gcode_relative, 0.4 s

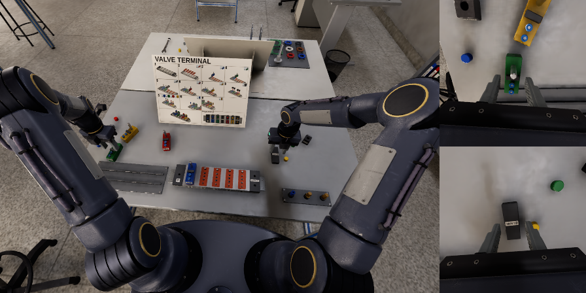R 497 -192 46, 0 0 -100, 0 -100 0, 43. L 440 505 56, -1 0 -100, -9 -100 0, 43. Base. Head 6 57. Camera 43 8 736, 54 5 -84, 10 -100 0

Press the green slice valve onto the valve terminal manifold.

T2 G91 G1 X-1.0 Y0.8 Z-29.7 A-0.1 B-0.3 C0.5 S2.7
